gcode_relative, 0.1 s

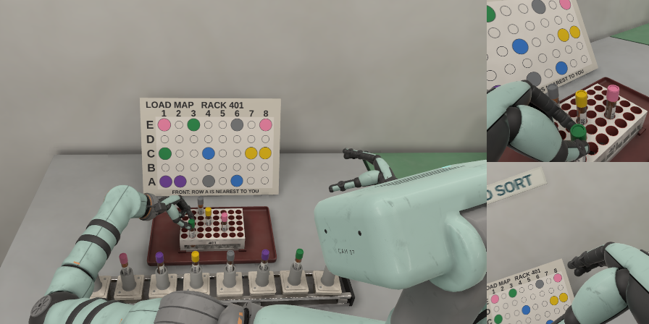R 412 46 392, 30 88 -37, 95 -26 16, 81, tips 13 -10 103, 18 89 104, 3 90 105. L 478 374 104, -4 -64 -76, -100 5 0, 6, tips 13 -25 105, 13 -49 106, 5 -37 60. Camera -219 154 883, 78 10 -62, 17 -98 5

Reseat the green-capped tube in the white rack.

T2 G91 G1 X0.1 Y0.3 Z11.2 A0.0 B0.0 C0.0 S0.0
